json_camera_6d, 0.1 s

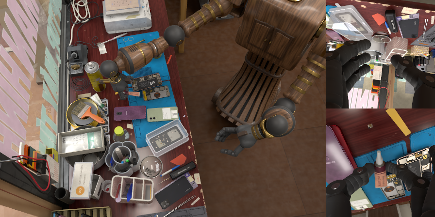R -184 -81 1461, 21 38 90, 4 -92 38, 13, tips 0 -17 144, 23 79 145, 0 14 146, -23 77 145. L 243 148 1187, -72 37 58, 14 90 -41, 31, tips 0 25 145, 23 -24 146, 0 -24 147, -23 -24 147. Camera 1317, -2 -46 -89
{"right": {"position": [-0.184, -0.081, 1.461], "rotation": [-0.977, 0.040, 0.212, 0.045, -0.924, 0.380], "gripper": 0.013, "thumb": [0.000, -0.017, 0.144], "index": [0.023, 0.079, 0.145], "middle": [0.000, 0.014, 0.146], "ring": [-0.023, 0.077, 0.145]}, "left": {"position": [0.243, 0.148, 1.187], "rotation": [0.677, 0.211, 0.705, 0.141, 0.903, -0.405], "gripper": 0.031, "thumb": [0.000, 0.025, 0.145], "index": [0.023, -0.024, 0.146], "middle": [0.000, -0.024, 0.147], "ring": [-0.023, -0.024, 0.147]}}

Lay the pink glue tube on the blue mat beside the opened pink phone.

{"right": {"position": [-0.184, -0.079, 1.469], "rotation": [-0.976, 0.040, 0.212, 0.045, -0.924, 0.380], "gripper": 0.000, "thumb": [0.000, -0.010, 0.142], "index": [0.023, 0.079, 0.145], "middle": [0.000, 0.003, 0.142], "ring": [-0.023, 0.077, 0.145]}, "left": {"position": [0.243, 0.147, 1.187], "rotation": [0.677, 0.212, 0.705, 0.139, 0.904, -0.405], "gripper": 0.032, "thumb": [0.000, 0.025, 0.145], "index": [0.023, -0.023, 0.146], "middle": [0.000, -0.024, 0.147], "ring": [-0.023, -0.024, 0.147]}}
